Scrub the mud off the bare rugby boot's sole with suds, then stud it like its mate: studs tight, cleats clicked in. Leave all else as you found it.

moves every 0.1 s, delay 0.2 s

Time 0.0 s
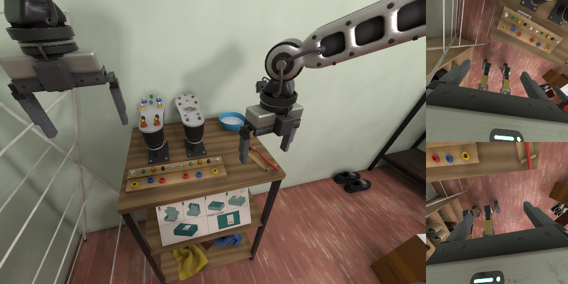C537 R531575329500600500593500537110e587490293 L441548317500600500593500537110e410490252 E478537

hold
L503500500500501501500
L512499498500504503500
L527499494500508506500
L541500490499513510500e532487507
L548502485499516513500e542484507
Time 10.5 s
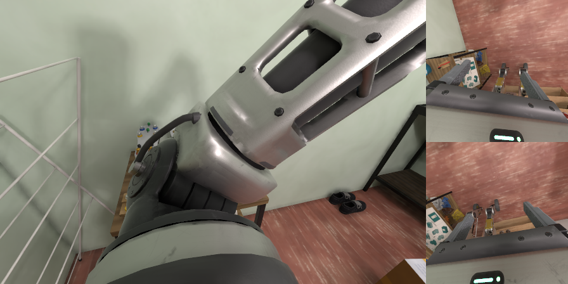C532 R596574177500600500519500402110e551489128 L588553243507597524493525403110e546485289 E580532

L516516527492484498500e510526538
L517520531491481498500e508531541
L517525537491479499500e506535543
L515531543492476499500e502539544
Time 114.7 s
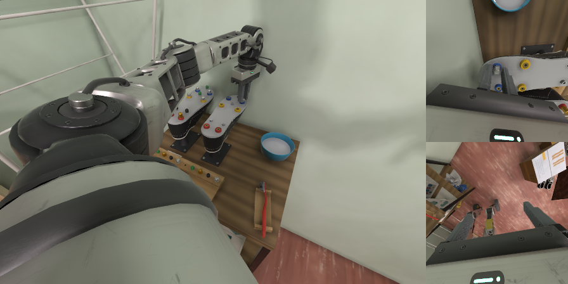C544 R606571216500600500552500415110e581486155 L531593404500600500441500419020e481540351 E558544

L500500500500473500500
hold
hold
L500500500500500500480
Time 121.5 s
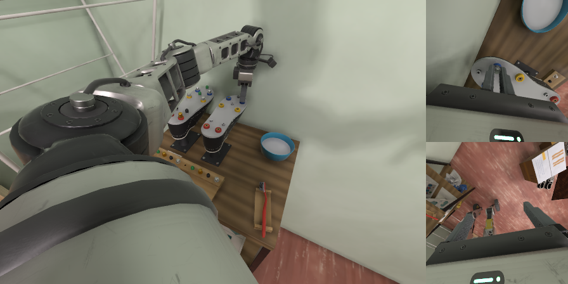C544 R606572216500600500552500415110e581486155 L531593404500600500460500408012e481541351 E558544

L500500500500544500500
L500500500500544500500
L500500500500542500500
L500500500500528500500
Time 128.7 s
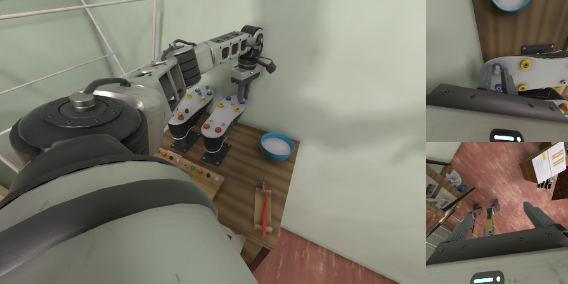C544 R606572216500600500552500415110e581486155 L531593404500600500449500414020e481541351 E558544

L500500500500473500500
hold
hold
L500500500500500500480
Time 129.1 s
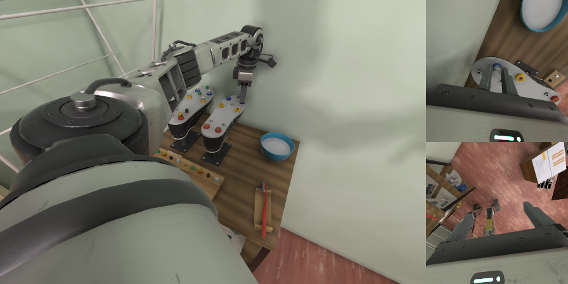C544 R606572216500600500552500415110e581486155 L531593404500600500479500402020e481541351 E558544

hold
hold
hold
hold
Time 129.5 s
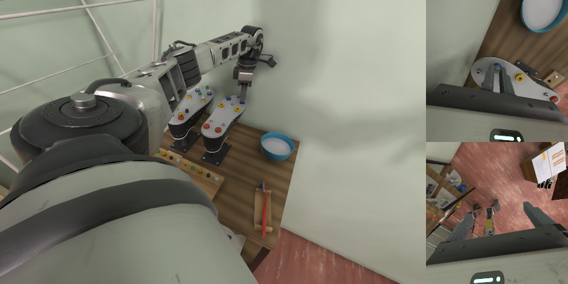C544 R606572216500600500552500415110e581486155 L531593404500600500479500402012e481541351 E558544

hold
L500500500500519500500
L500500500500538500500
L500500500500544500500
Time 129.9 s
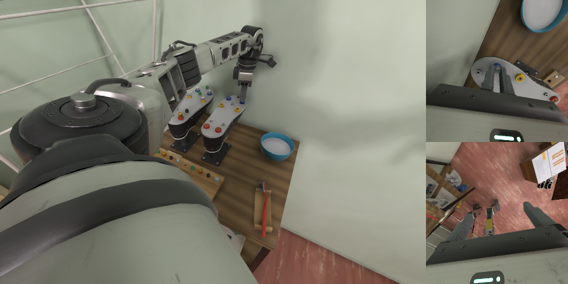C544 R606572216500600500552500415110e581486155 L531593404500600500468500405012e481541351 E558544

L500500500500544500500
L500500500500545500500
L500500500500542499500
L500500500500527499500
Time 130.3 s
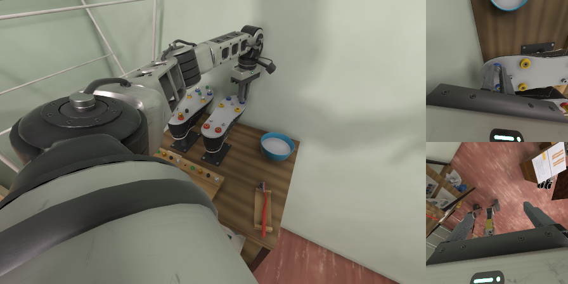C544 R606572216500600500552500415110e581486155 L531593404500600500412500453012e481541351 E558544

L500500500500512500510
L500500500500504500508
hold
hold
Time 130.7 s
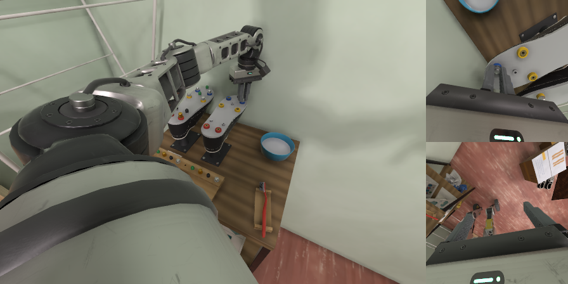C544 R606572216500600500552500415110e581486155 L531593404500600500405500470012e481541351 E558544

hold
hold
hold
hold
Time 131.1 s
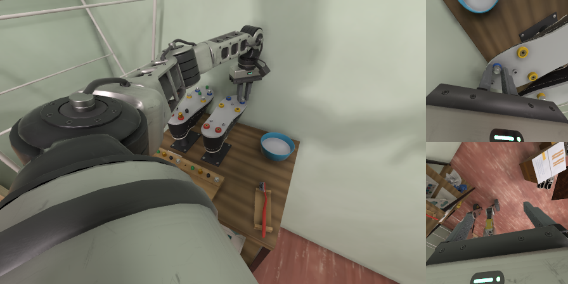C544 R606572216500600500552500415110e581486155 L531593404500600500405500470020e481541351 E558544

L500500500500480500500
L500500500500461500500
L500500500500455500500
L501500500500455500500
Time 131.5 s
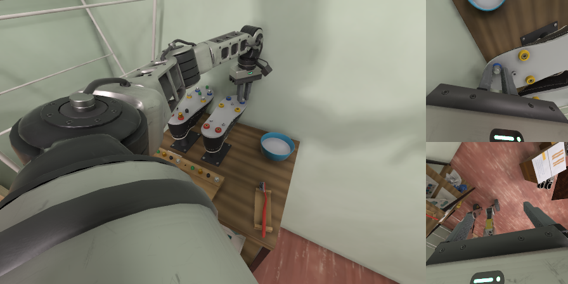C544 R606572216500600500552500415110e581486155 L531593404500600500423500437020e481541351 E558544

L501500500500454500500
L500500500500457500500e500497501
L500500500500474500500
L500499500500491500500
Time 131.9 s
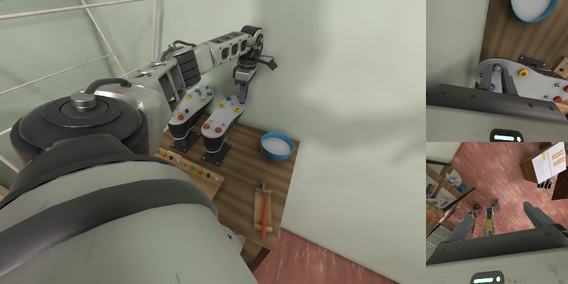C544 R606572216500600500552500415110e581486155 L531593404500600500471500404020e481541351 E558544

hold
L500500500500500500480
hold
hold
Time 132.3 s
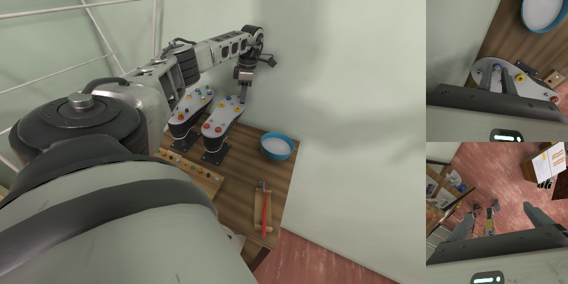C544 R606571216500600500552500415110e581486155 L531592404500600500479500402013e481540351 E558544

hold
hold
hold
L500500500500519500500
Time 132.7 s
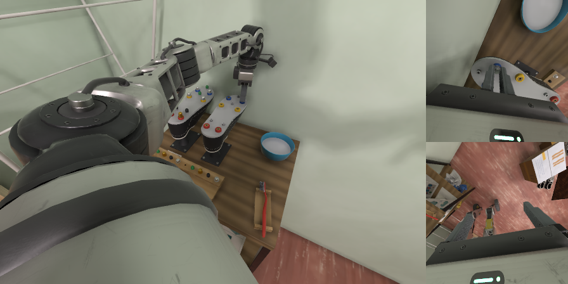C544 R606571216500600500552500415110e581486155 L531592404500600500479500402012e481540351 E558544

L500500500500538500500
L500500500500544500500
L500500500500544500500
L500500501500544500500
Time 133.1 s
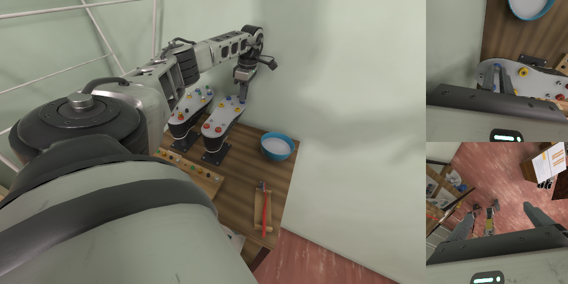C544 R606571216500600500552500415110e581486155 L531592404500600500439500421012e481540352 E558544

L500500501500542500500
L500500501500528500500
L500500501500512500510
L500500501500503500508
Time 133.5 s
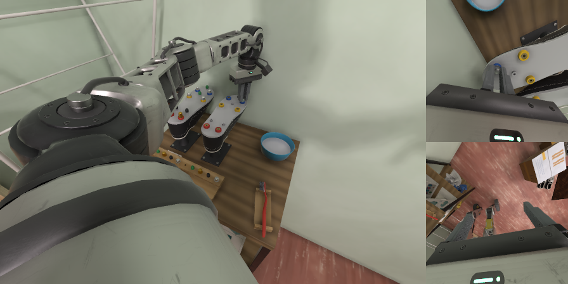C544 R606571216500600500552500415110e581486155 L531592404500600500405500468012e481540352 E558544

hold
hold
hold
hold
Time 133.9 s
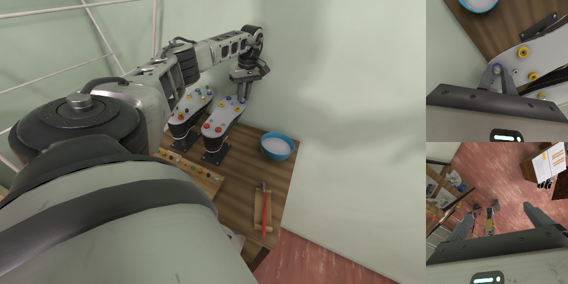C544 R606571216500600500552500415110e581486155 L531592404500600500405500470020e481540351 E558544

L500500500500481500500
L500500500500461500500
L500500500500454500500
L500500500500454500500
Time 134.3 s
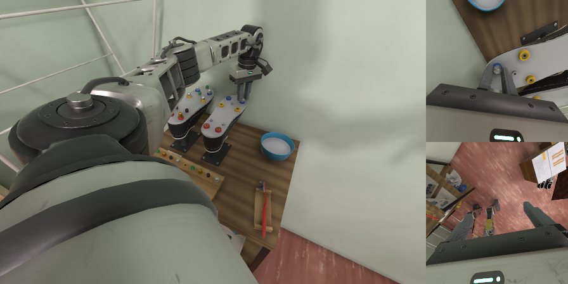C544 R606571216500600500552500415110e581486155 L531592404500600500423500437020e481540351 E558544

L500500499500455500500
L500500499500458500500
L500500500500473500500
hold
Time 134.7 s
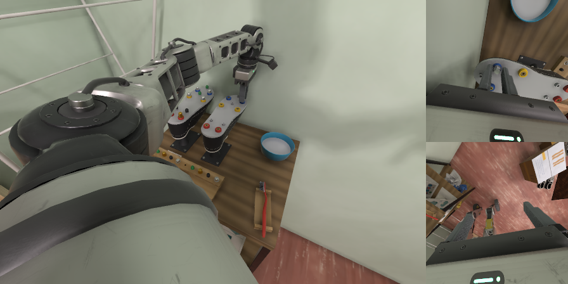C544 R606571216500600500552500415110e581486155 L531592404500600500471500404020e481540351 E558544

hold
L500500500500500500480
hold
hold
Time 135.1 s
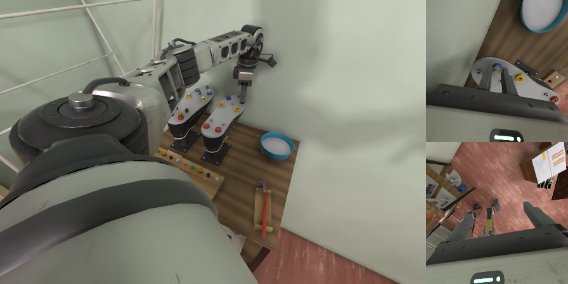C544 R606571216500600500552500415110e581486155 L531592404500600500479500402013e481540351 E558544

hold
hold
hold
L500500500500519500500
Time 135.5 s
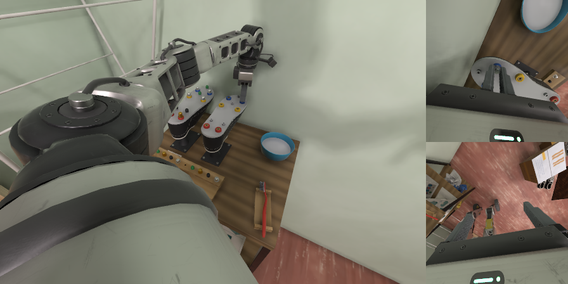C544 R606571216500600500552500415110e581486155 L531592404500600500479500402012e481540351 E558544

L500500500500538500500
L500500500500544500500
L500500500500544500500
L500500501500544500500
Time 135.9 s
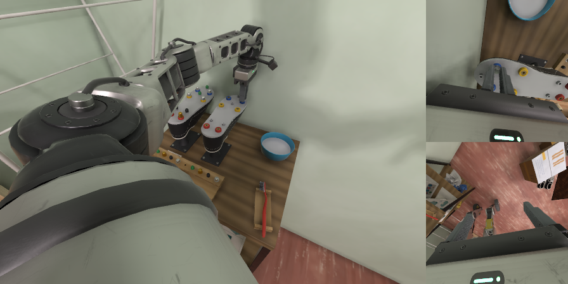C544 R606571216500600500552500415110e581486155 L531592404500600500432500426012e481540351 E558544

L500500501500542500500
L500500501500528500500
L500500501500512500510
L500500501500503500508
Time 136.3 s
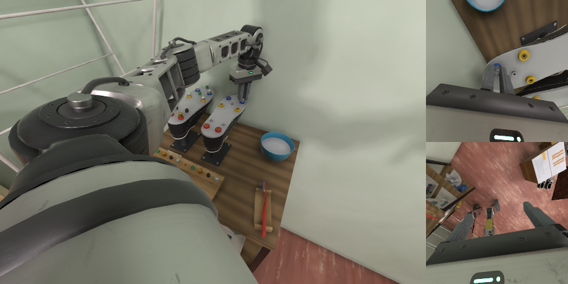C544 R606571216500600500552500415110e581486155 L531592404500600500406500467012e481540352 E558544

hold
hold
hold
hold
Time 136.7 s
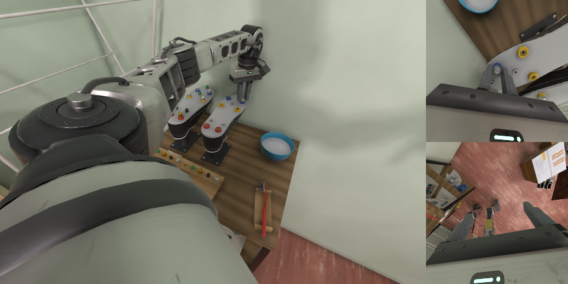C544 R606571216500600500552500415110e581486155 L531592404500600500405500469020e481540351 E558544

L500500500500481500500
L500500500500461500500
L500500500500455500500
L500500500500455500500
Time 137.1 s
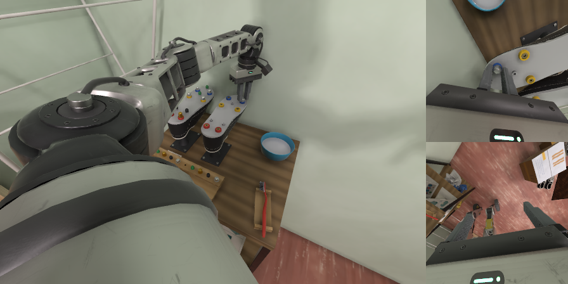C544 R606571216500600500552500415110e581486155 L531592404500600500423500437020e481540351 E558544

L500500499500454500500
L500501499500457500500
L500501500500473500500
hold
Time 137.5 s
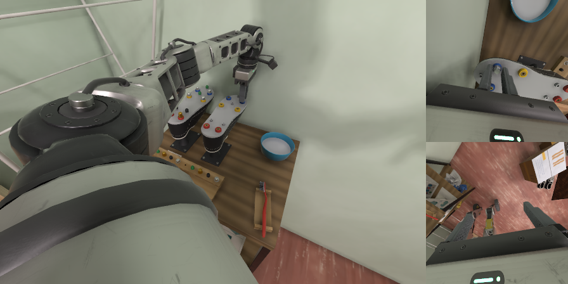C544 R606571216500600500552500415110e581486155 L531593404500600500476500403020e481541351 E558544

hold
L500499500500500500480
hold
hold
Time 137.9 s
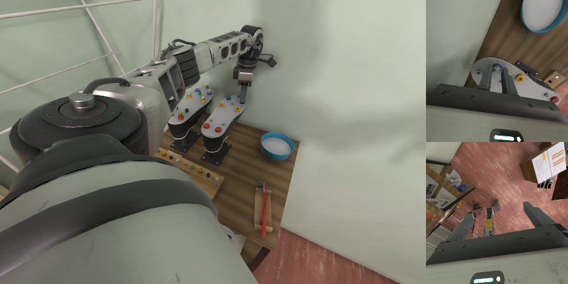C544 R606571216500600500552500415110e581486155 L531592404500600500479500402012e481541351 E558544

hold
hold
hold
L500500500500519500500
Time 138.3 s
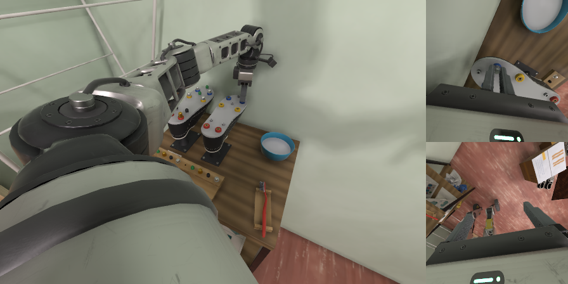C544 R606571216500600500552500415110e581486155 L531592404500600500479500402012e481541351 E558544

L500500500500538500500
L500500500500544500500
L500500500500544500500
L500500501500545500500
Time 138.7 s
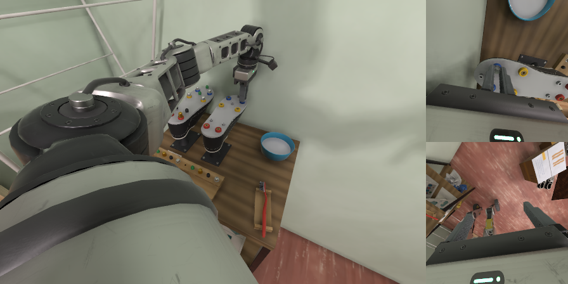C544 R606571216500600500552500415110e581486155 L531593404500600500439500421012e481540351 E558544

L500500501500542500500
L500500501500527500500
L500500501500512500510
L500500501501503500508
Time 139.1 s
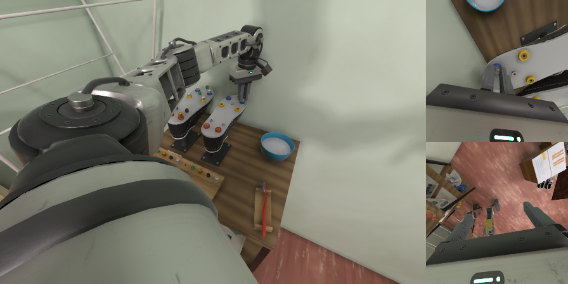C544 R606571216500600500552500415110e581486155 L531593404500600500406500466012e481540352 E558544

L500500501501500500500
hold
hold
hold
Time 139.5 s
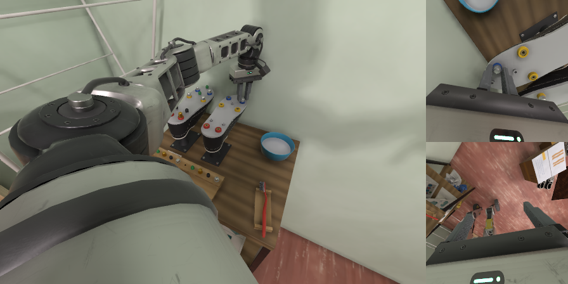C544 R606571216500600500552500415110e581486155 L531593404500600500405500469020e481540351 E558544

L500500500500481500500
L500500500500461500500
L500500499499454500500
L500500499499454500500
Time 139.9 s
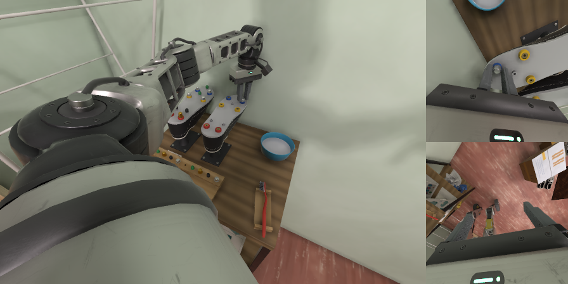C544 R606571216500600500552500415110e581486155 L531592404500600500417500444020e481540351 E558544

L500500500500455500500
L500500500500458500500
L500500500500473500500
hold
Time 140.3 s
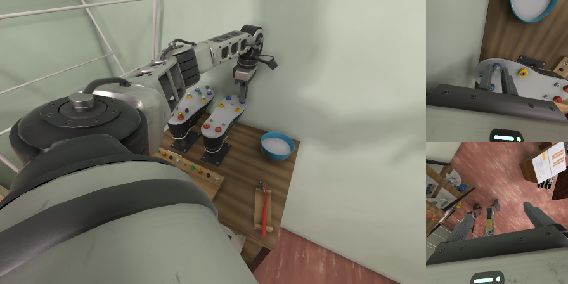C544 R606571216500600500552500415110e581486155 L531592404500600500476500403020e481541351 E558544

hold
L500500500500500500480
hold
hold
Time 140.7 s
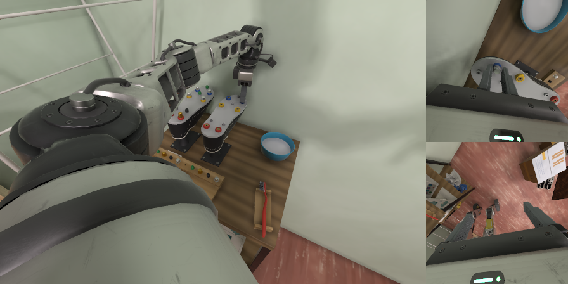C544 R606571216500600500552500415110e581486155 L531592404500600500479500402020e481541351 E558544

hold
hold
hold
hold
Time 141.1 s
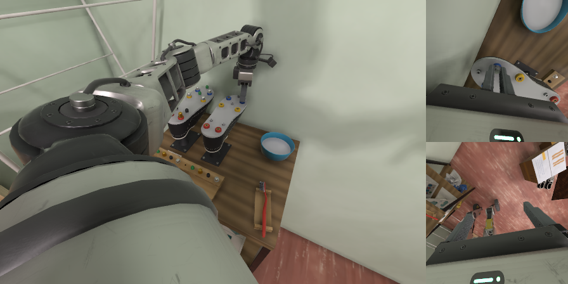C544 R606571216500600500552500415110e581486155 L531592404500600500479500402012e481541351 E558544

hold
L500500500500519500500
L500500500500538500500
L500500500500544500500
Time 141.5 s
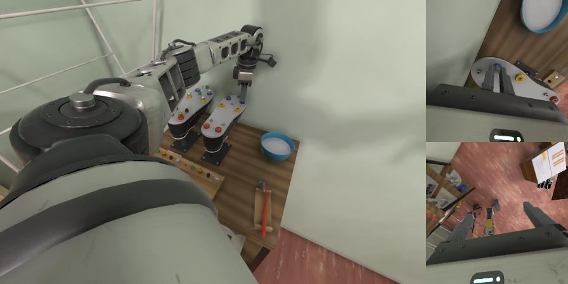C544 R606571216500600500552500415110e581486155 L531592404500600500468500405012e481541351 E558544

L500500500500544500500
L500500500500545500500
L500500500500542500500
L500500500500527500500
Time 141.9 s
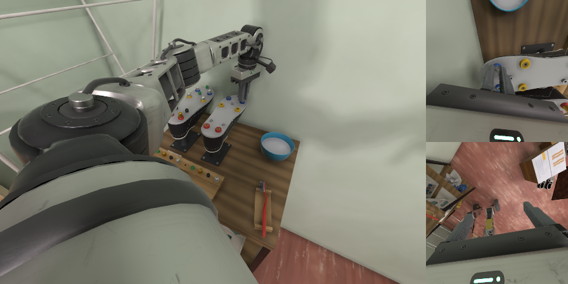C544 R606571216500600500552500415110e581486155 L531593404500600500412500453012e481540351 E558544

L500500500500512500510
L500500501500504500508
hold
hold
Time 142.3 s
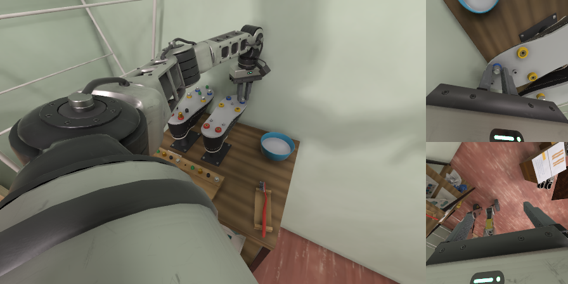C544 R606571216500600500552500415110e581486155 L531593404500600500405500470020e481540351 E558544

hold
hold
L500500499500480500500
L500500499500461500500
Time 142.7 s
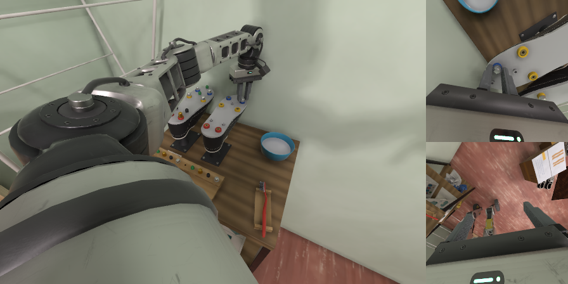C544 R606571216500600500552500415110e581486155 L531593404500600500405500470020e481540351 E558544

L500500500500455500500
L500500500500454500500
L500500500500454500500
L500500500500457500500
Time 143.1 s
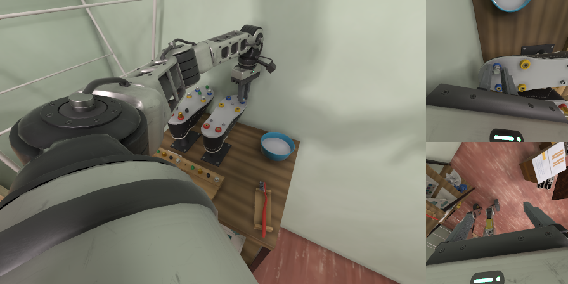C544 R606571216500600500552500415110e581486155 L531592404500600500442500419020e481541351 E558544

L500500500500473500500
hold
L500500500
L500500500500500500480
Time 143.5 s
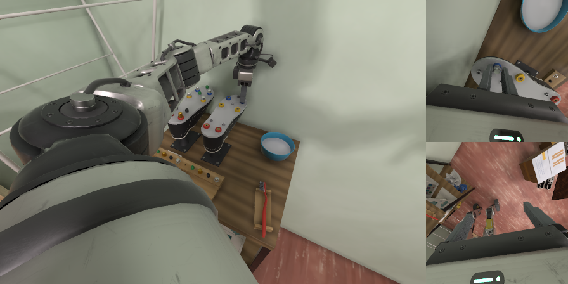C544 R606571216500600500552500415110e581486155 L531592404500600500479500402020e481541351 E558544

hold
hold
hold
hold
